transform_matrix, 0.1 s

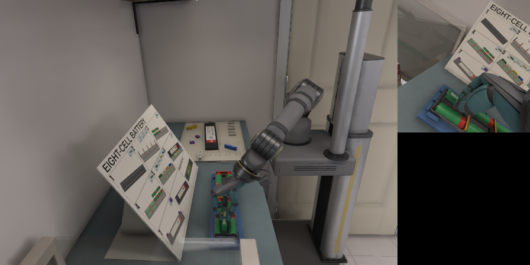R 376 551 917, 0 24 -97, 100 -4 -1, 1, tips 14 29 104, 14 48 105, 5 38 53. Base. Camera 373 1068 1389, 10 -91 -41, -100 -8 -6
matrix: 0.046 0.999 0.003 0.376 0.969 -0.045 0.242 0.551 0.242 -0.008 -0.970 0.917; gripper: 0.001; thumb: 0.014 0.029 0.104; index: 0.014 0.048 0.105; middle: 0.005 0.038 0.053
base: 0.000 0.000 0.000

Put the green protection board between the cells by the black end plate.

matrix: -0.027 1.000 0.009 0.376 0.989 0.025 0.143 0.550 0.143 0.013 -0.990 0.916; gripper: 0.000; thumb: 0.015 0.040 0.100; index: 0.016 0.037 0.101
